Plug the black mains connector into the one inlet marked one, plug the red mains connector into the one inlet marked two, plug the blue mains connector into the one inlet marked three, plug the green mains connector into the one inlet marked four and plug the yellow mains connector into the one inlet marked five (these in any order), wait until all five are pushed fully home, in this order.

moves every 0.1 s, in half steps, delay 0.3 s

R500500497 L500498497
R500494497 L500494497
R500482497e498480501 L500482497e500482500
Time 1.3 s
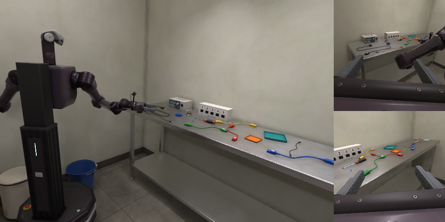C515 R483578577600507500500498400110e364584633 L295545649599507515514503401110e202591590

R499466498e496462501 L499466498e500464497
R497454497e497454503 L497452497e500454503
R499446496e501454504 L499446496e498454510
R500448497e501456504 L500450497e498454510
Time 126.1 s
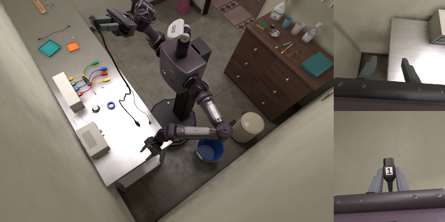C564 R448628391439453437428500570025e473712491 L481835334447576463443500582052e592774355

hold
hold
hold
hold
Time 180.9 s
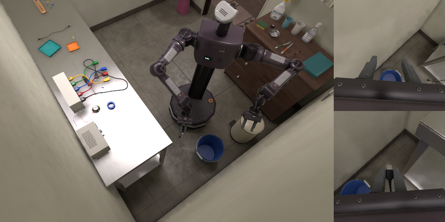C564 R552892394493577436400500510016e500793470 L654835380485576437403500523052e723774470

hold
hold
hold
hold
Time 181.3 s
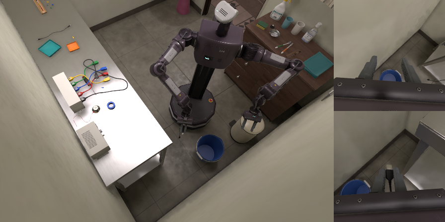C564 R552892394493577436400500510016e500793470 L654835380485576437403500523052e723774470

hold
hold
hold
hold
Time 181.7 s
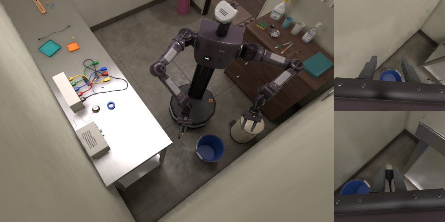C564 R552892394493577436400500510016e500793470 L654835380485576437403500523052e723774470

hold
hold
hold
hold
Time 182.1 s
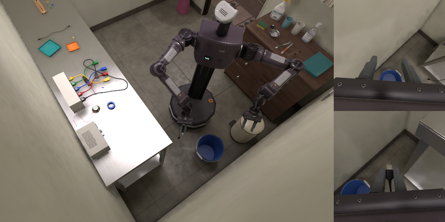C564 R552892394493577436400500510016e500793470 L654835380485576437403500523052e723774470

hold
hold
hold
Re493522512
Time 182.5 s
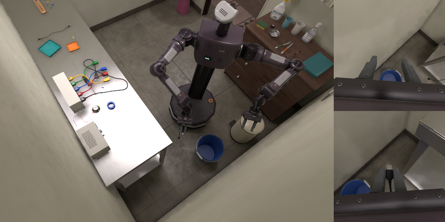C564 R552892394493577436400500510016e500793470 L654835380485576437403500523052e723774470

Re487542525
Re486548530
R499498502e487548531
Re492548532
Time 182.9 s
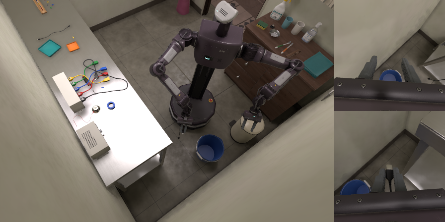C564 R552892394493577436400500510016e498797473 L654835380485576437403500523052e723774470

Re494546532
R499496502e496542530
R495484506e491522524
R491466514498498499500e483496517
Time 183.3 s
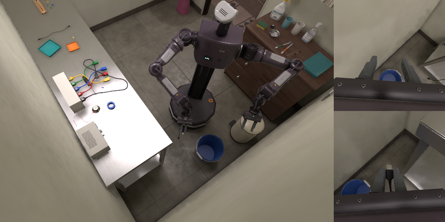C564 R552892394493577436400500510016e496807480 L654835380485576437403500523052e723774470

R485438521e472480521
R480414527500496500500
R477398533500494500500
R475390536500494500500
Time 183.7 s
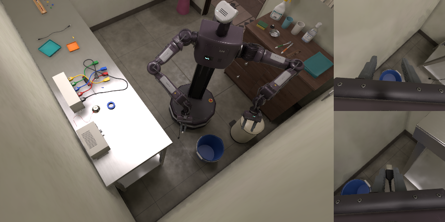C564 R550884396494576436400500509016e492808486 L654835380485576437403500523052e723774470

R474386538502494501500
R474384538503496500500
R469386540501496498500
R465388541500494500500e471438528
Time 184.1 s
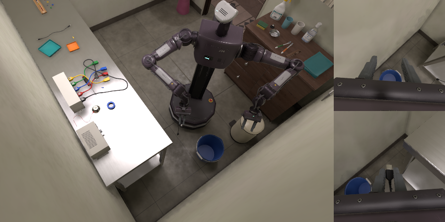C564 R545861404497576435400500504016e483800493 L654835380485576437403500523052e723774470

R462392546502494501500e472436534
R459394549503496500500e475444542
R455398551503494500500
R454404552502492501500
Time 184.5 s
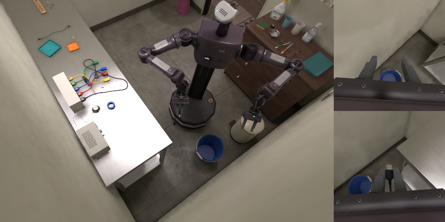C564 R538837412500576435400500500016e477788500 L654835380485576437403500523052e723774470

R449410554500490500500
R445414556501490498500
R444416558501490498500
R443420559501490498500
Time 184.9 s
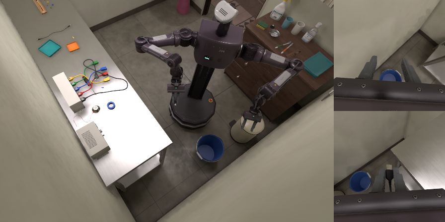C564 R528815423504576435400500494016e472779515 L654835380485576437403500523052e723774470

R439424561500490500500
R437430560500490500500
R454448545501492498500
R475470526
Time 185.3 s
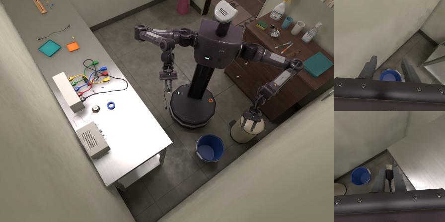C564 R515798436509576436401500487016e471775535 L654835380485576437403500523052e723774470

R484482516501498498500
R486482514500498500500
R483480517500498500500e502496510
R485480518500498500500
